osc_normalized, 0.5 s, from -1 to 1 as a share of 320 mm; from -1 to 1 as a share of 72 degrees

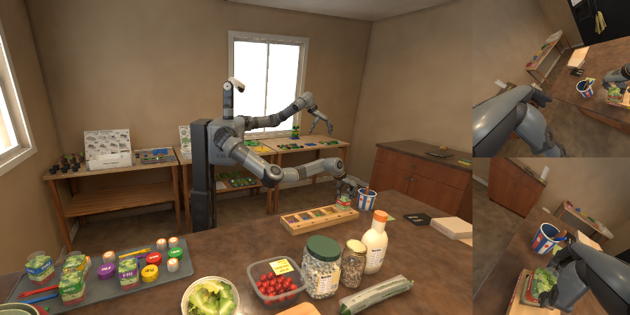R 729 -84 108, -1 3 -100, 97 25 0, 41, tips 17 16 124, 26 75 125, 6 73 124, -14 42 57. L 600 172 409, 0 0 -100, -100 0 0, 96, tips 17 13 122, 29 -106 123, 6 -107 125, -18 -107 121. Base. Camera 345 -1300 701, -18 93 -32, 98 19 1

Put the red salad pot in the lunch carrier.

[-0.021, -0.029, 0.121, 0.000, 0.000, -0.014, 0.01, -0.004, -0.050, 0.007, 0.000, 0.030, 0.004, 0.000, 0.029, 0.004, 0.000, -0.006, 0.000, 0.000, 0.000, 0.000, 0.000, 0.000, 0.000, -1.00, 0.000, 0.000, 0.000, 0.000, 0.000, 0.000, 0.000, 0.000, 0.000, 0.000, 0.000, 0.000, 0.000, 0.000, 0.000]
